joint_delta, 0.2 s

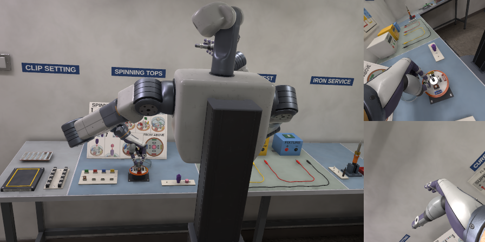R joints 51 16 -27 126 11 -66 119, 570 -32 1430, 50 86 11, 86 -51 8, 96, tips 15 -12 123, 21 106 124, 4 106 125, -13 107 122, -28 104 102. L joints 33 49 -49 83 101 -75 -66, 444 244 872, -27 -8 -96, -10 99 -5, 4, tips 15 -32 125, 16 -58 126, 7 -44 72, -10 -40 64, -21 -39 58. Torso joints 809. Base. Camera -884 260 1594, 92 -14 -35, -13 -99 8

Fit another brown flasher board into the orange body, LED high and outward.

L499498500497499501497496t500497499i500503499m500500500r500500500l499500500 B500500500
